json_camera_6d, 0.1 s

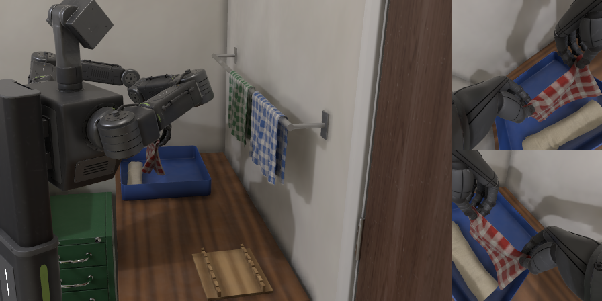R -238 -32 1876, -27 89 36, 88 7 47, 2, tips 13 34 103, 17 48 104, 4 50 105, -11 46 102, -23 47 92. L -278 -72 1988, -19 97 14, -95 -15 -26, 1, tips 14 -35 103, 17 -49 105, 3 -48 105, -10 -45 102, -23 -46 91. Base. Camera 781, 2 -94 -33
{"right": {"position": [-0.238, -0.032, 1.876], "rotation": [-0.398, -0.442, 0.804, 0.877, 0.074, 0.475], "gripper": 0.002, "thumb": [0.013, 0.034, 0.103], "index": [0.017, 0.048, 0.104], "middle": [0.004, 0.050, 0.105], "ring": [-0.011, 0.046, 0.102], "little": [-0.023, 0.047, 0.092]}, "left": {"position": [-0.278, -0.072, 1.988], "rotation": [0.228, 0.183, -0.956, -0.955, -0.150, -0.256], "gripper": 0.001, "thumb": [0.014, -0.035, 0.103], "index": [0.017, -0.049, 0.105], "middle": [0.003, -0.048, 0.105], "ring": [-0.010, -0.045, 0.102], "little": [-0.023, -0.046, 0.091]}, "base": [0.000, 0.000, 0.000]}

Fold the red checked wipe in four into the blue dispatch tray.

{"right": {"position": [-0.252, -0.015, 1.892], "rotation": [-0.342, -0.448, 0.826, 0.901, 0.093, 0.423], "gripper": 0.000, "thumb": [0.014, 0.040, 0.100], "index": [0.017, 0.044, 0.103], "middle": [0.004, 0.047, 0.104], "ring": [-0.011, 0.046, 0.102], "little": [-0.023, 0.047, 0.092]}, "left": {"position": [-0.286, -0.056, 2.006], "rotation": [0.169, 0.193, -0.967, -0.964, -0.171, -0.203], "gripper": 0.000, "thumb": [0.013, -0.041, 0.101], "index": [0.017, -0.043, 0.103], "middle": [0.003, -0.047, 0.104], "ring": [-0.010, -0.044, 0.102], "little": [-0.023, -0.046, 0.091]}, "base": [0.000, 0.000, 0.000]}
